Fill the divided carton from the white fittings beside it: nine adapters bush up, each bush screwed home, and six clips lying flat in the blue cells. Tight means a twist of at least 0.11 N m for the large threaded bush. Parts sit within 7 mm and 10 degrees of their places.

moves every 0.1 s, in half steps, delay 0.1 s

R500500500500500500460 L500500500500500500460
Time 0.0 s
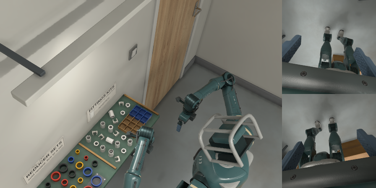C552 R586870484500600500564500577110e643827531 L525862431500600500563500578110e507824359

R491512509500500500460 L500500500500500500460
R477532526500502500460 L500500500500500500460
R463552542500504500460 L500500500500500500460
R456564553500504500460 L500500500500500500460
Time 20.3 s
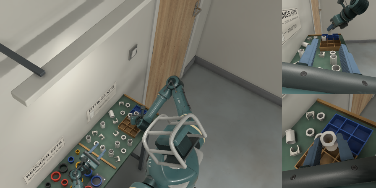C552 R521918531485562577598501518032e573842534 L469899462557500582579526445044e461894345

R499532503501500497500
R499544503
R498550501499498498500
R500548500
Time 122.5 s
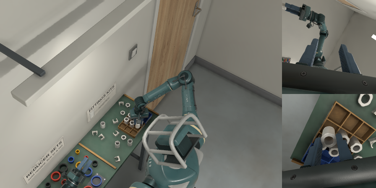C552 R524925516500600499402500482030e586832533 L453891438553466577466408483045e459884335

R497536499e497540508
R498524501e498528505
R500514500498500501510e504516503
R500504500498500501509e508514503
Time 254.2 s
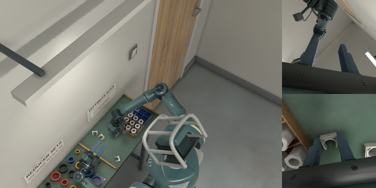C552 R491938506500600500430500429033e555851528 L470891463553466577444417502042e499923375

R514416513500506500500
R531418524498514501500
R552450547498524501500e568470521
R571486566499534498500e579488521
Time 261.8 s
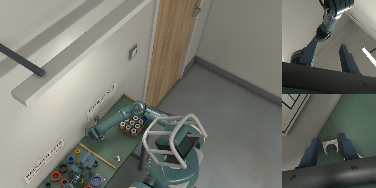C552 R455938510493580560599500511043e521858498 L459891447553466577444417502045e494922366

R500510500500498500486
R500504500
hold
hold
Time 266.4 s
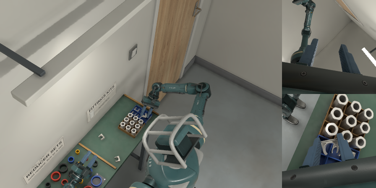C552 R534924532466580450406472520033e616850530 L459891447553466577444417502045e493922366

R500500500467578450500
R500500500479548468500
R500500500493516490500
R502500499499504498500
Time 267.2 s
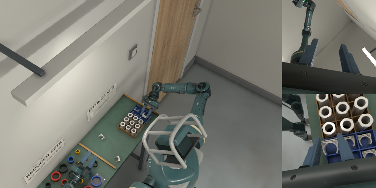C552 R534925532466580450418500557033e616850530 L459891446553466577444417502045e494922366

R496532497
R496540497
R499538498502500499500
R500526500
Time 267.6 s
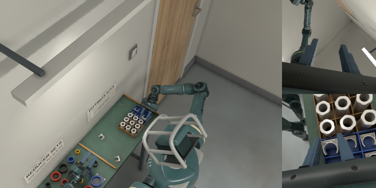C552 R534933531466580451418500557033e612851531 L459891447553466577444417502045e494922366

R500512500500500500510
R500504500500500500507
R498498501
hold
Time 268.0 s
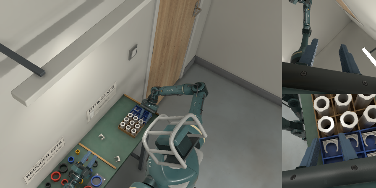C552 R534934531466580451418500557040e612852532 L459891447553466577444417502045e494922366

R500498500
hold
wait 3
R497470499
R491444496502500499503
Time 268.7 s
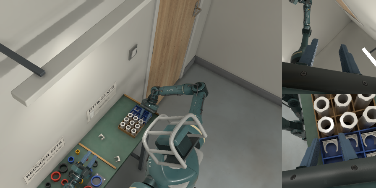C552 R534933531466580451418500557040e613851531 L459891447553466577444417502045e494922366

R463444481508502494500
R431460468513506486500
R411478461517508482500
R408494458519508481500
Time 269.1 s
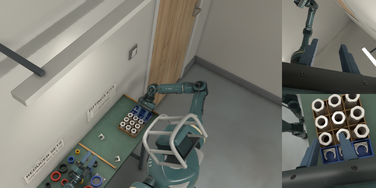C552 R523922526471586458419502559043e605847533 L459891447553466577444417502045e494922366

R408502458518508483500
R408504458518508483500
R408502458518508483500
R409502456519508485500
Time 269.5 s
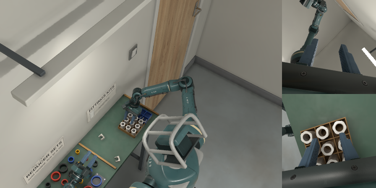C552 R503923517481594472423504564043e580842535 L459891447553466577444417502045e494922366

R410502457521510484500
R410502457521510484500
R410506457519510485500e375482444
R412510458519508485500e381494434
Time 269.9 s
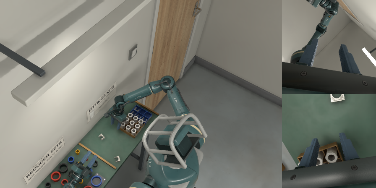C552 R483923507492599488428502569043e552838526 L459891447553466577444417502045e494922366

R421512467519506488500
R436514473513506491500
R465510485507504496500
hold
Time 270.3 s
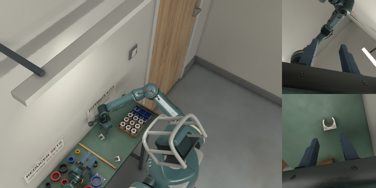C552 R468926501500600500432501573043e534840514 L459891446553466577444417502045e494922366

R501500502
hold
R500502500
R500514500
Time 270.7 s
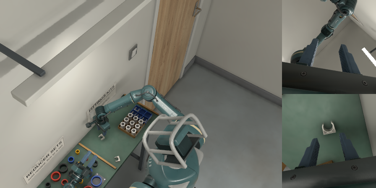C552 R467926500500600500432500573043e535840514 L459891447553466577444417502045e494922366

R501530502
R501544502
R501548502
R500546500
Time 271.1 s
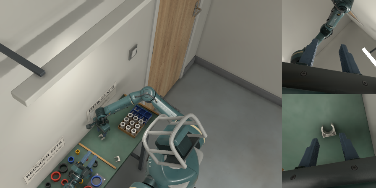C552 R467934501500600500432500573043e533845513 L459891447553466577444417502045e494922366

R500536500
R501522502
R501510502500500500486
hold
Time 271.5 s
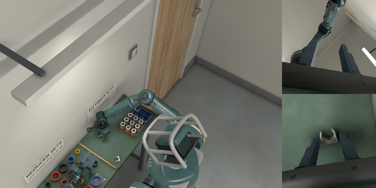C552 R467940501500600500432500573043e532849513 L459891447553466577444417502045e494922366

R500502500
hold
hold
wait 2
R500474500
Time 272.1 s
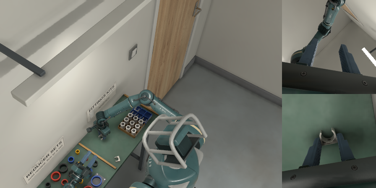C552 R468941501500600500432500573033e532849513 L459891446553466577444417502045e494922366

R505446502500498500500
R524430515500490500500
R545436530500482500500
R563458546500474500500
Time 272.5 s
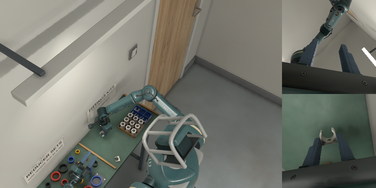C552 R473928504499600500427499568033e539840518 L459891446553466577444417502045e494922366

R576484555499468498500
R581498559499466498500
R581500559499466498500
R580500557502466499500e586510538
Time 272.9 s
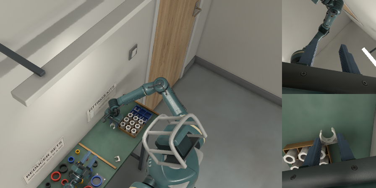C552 R490925517500600499412500547033e557837528 L459891447553466577444417502045e493922366

R581500559502466499500e590512534
R581500559500466500500
R583500558499464498500e593518521
R583500558499464498500
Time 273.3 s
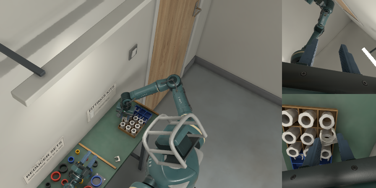C552 R507925529499600500403499522033e577840534 L459891446553466577444417502045e494922366

R584500560500466500500
R581500559502466499500
R577500556502466499500
R569500549499470498500
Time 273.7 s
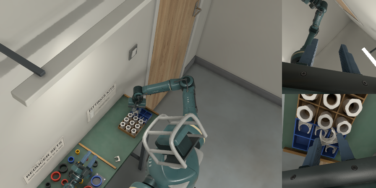C552 R525925542499600500400499497033e596843535 L459891446553466577444417502045e494922366

R555500541499470498500e555520493
R530498523500442500500e529514496
R511500508500412500500
R500500500500398500500
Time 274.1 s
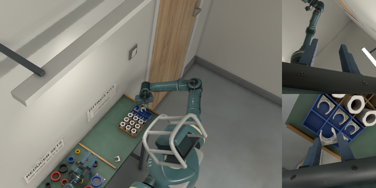C552 R533925548500600500411499454033e603846534 L459891447553466577444417502045e494922366

R499502498500396500500
R500500500500396500500
R500500500500394500500
R500500500500394500500e496494500
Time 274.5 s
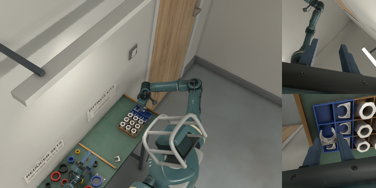C552 R533925548500600500470500405033e603847534 L459891447553466577444417502045e494922366

R500500500500394500500
R497498499500396500500
R500500500500396500500
R500500500500394500500
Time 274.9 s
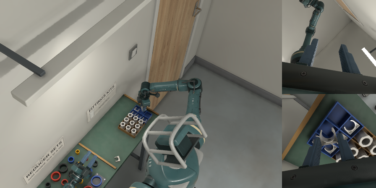C552 R533925548500600500547500412033e603846534 L459891447553466577444417502045e494922366

R500500500500402500500
R500500500500438500500
hold
hold
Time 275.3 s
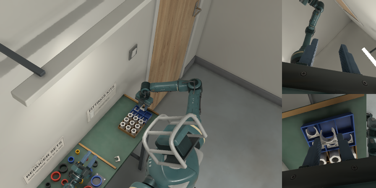C552 R533925548500600500582500443033e603847534 L459891447553466577444417502045e494922366

hold
R498520501499500498500e488496502
R498538501
R498546501
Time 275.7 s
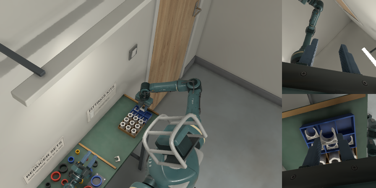C552 R533929548501600499582499443033e601847534 L459891446553466577444417502045e494922366

R500544500
R500530500
R500514500500500500510
R500502500500500500507
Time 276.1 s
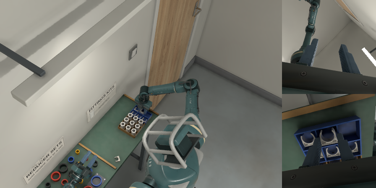C552 R533936548501600499582499443039e599849535 L459891447553466577444417502045e494922366

hold
hold
hold
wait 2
R500466500
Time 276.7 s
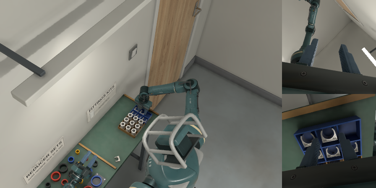C552 R533936548501600499582499443040e599849535 L459891447553466577444417502045e494922366

R495438491500502500503
R479446457500508500500
R463470422500516500500
R456488403500522500500e462486504
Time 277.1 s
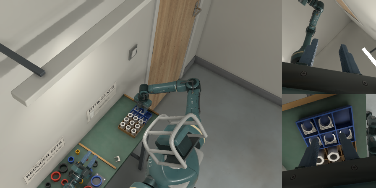C552 R528925539500600500578500438043e599846535 L459891447553466577444417502045e494922366

R454498400500524500500e448486505
R453504398500522500500e437490504
R453504398500522500500
R455502397501524502500
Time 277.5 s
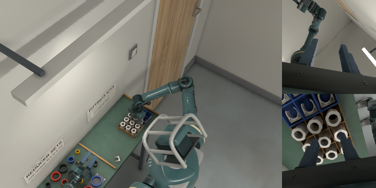C552 R518925517500600500567500425043e586844535 L459891447553466577444417502045e494922366

R455504397501524502500
R453502398498522501500e411496486
R453502398498522501500
R453502398500524500500
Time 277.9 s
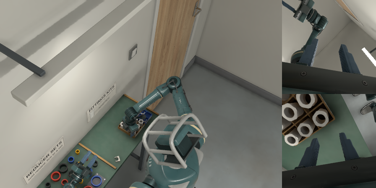C552 R508926494500600500553500415043e567843533 L459891447553466577444417502045e494922366

R455504397500524500500
R453502398500524500500
R454502400499522503500
R460502411499520503500e422504451
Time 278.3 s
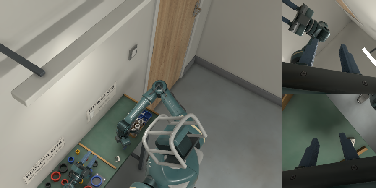C552 R498926472500600500537500407043e546845524 L459891447553466577444417502045e494922366

R469502428500516500500
R483500459500510500500
R493500488
hold
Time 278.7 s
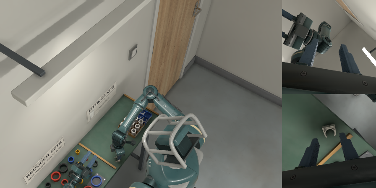C552 R494927462500600501530501404043e537846517 L459891446553466577444417502045e494922366

hold
R500514500
R503530501
R504544500
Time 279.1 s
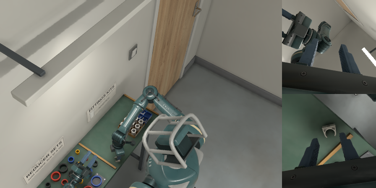C552 R494930462500600500530500405043e537848517 L459891446553466577444417502045e494922366

R503550501498500501500
R502544499
R503534501
R500520500
